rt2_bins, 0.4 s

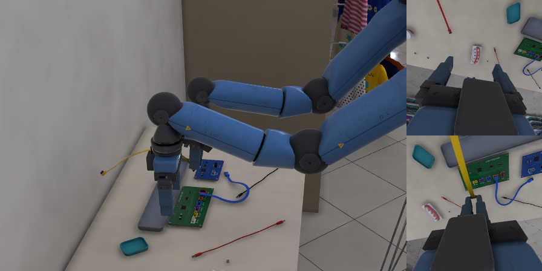R 650 -110 188, 10 -2 -99, -16 -99 0, 13. L 671 193 279, 0 0 -100, 0 -100 0, 94. Base. Camera 454 1363 1083, 10 -87 -48, -99 -10 -3

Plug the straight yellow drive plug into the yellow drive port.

0 126 127 76 122 90 142 255 128 128 128 128 128 128 0 128 128 128
